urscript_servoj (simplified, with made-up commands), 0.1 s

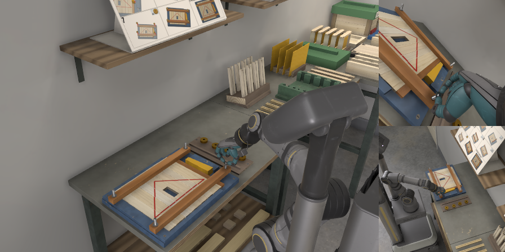R joints 22 -33 -13 127 16 55 -41, 320 -123 63, 0 0 -100, 100 0 0, 5, tips 15 26 91, 15 49 92, 6 37 56. Torso joints 266. Base. Camera -221 674 807, 56 -64 -53, -75 -66 -1
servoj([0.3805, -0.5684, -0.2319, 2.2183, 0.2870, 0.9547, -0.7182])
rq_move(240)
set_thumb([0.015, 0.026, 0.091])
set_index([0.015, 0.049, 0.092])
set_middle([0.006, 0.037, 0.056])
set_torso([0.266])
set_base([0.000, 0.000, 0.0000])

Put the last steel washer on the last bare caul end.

servoj([0.3766, -0.5694, -0.2372, 2.2540, 0.2916, 0.9210, -0.7312])
rq_move(255)
set_thumb([0.015, 0.029, 0.090])
set_index([0.016, 0.046, 0.090])
